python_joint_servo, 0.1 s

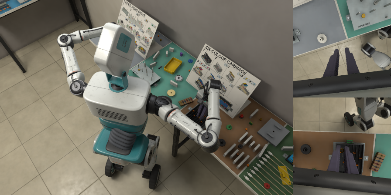R joints 72 129 -61 133 -64 101 -132, 141 -445 931, -16 12 -98, 64 77 -1, 12. L joints 114 38 -105 97 109 -88 12, 470 180 938, 0 0 -100, -69 -73 0, 19. Torso joints 274. Base. Camera -597 -404 2150, 53 20 -82, 28 -96 -6
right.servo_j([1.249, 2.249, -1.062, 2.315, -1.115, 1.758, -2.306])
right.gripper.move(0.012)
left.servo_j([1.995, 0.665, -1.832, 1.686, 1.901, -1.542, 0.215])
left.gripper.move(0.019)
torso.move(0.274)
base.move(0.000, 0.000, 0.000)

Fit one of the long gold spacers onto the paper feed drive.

right.servo_j([1.175, 2.057, -0.951, 2.336, -1.089, 1.734, -2.118])
right.gripper.move(0.000)
left.servo_j([1.994, 0.666, -1.833, 1.686, 1.900, -1.541, 0.214])
